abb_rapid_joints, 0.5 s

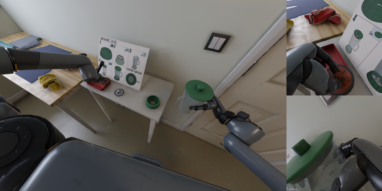R joints -18 69 -20 131 12 1 119, 469 -151 172, 17 95 -25, 99 -17 0, 89, tips 17 -13 121, 28 93 125, 6 91 125, -16 87 121. L joints 84 98 -109 106 -129 46 -45, 545 440 77, 44 -23 -87, -27 -95 12, 1, tips 16 -34 123, 25 -59 124, 6 -45 64, -14 -43 56. Torso joints 631. Base. Camera 122 20 578, 58 16 -80, 27 -96 0
T_ROB_R: MoveAbsJ [-17.8,69.5,-20.1,131.5,12.0,1.4,118.9], vmax, fine, tool0;
T_ROB_R: g_MoveTo 88.9;
T_ROB_R: Set_thumb [16.5,-13.4,121.1];
T_ROB_R: Set_index [27.8,93.0,124.6];
T_ROB_R: Set_middle [5.6,91.2,124.9];
T_ROB_R: Set_ring [-16.1,86.6,120.9];
T_ROB_L: MoveAbsJ [84.0,97.7,-108.8,106.4,-129.1,46.5,-44.6], vmax, fine, tool0;
T_ROB_L: g_MoveTo 1.4;
T_ROB_L: Set_thumb [15.9,-34.0,123.1];
T_ROB_L: Set_index [24.6,-58.8,123.8];
T_ROB_L: Set_middle [5.6,-45.0,63.6];
T_ROB_L: Set_ring [-13.6,-43.1,56.4];
Set_torso [630.9];
Set_base [0.0,0.0,0.0];

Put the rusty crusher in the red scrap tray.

T_ROB_R: MoveAbsJ [-18.0,69.5,-19.9,131.6,12.0,1.5,119.0], vmax, fine, tool0;
T_ROB_R: g_MoveTo 73.7;
T_ROB_R: Set_thumb [16.5,6.7,124.1];
T_ROB_R: Set_index [25.8,66.5,123.5];
T_ROB_R: Set_middle [5.6,74.1,123.5];
T_ROB_R: Set_ring [-15.5,82.7,120.8];
T_ROB_L: MoveAbsJ [79.9,96.8,-108.8,94.0,-123.9,40.7,-48.9], vmax, fine, tool0;
T_ROB_L: g_MoveTo 0.0;
T_ROB_L: Set_thumb [21.1,-51.1,117.0];
T_ROB_L: Set_index [23.7,-43.7,117.7];
T_ROB_L: Set_middle [5.6,-44.5,63.7];
T_ROB_L: Set_ring [-13.5,-42.7,56.4];
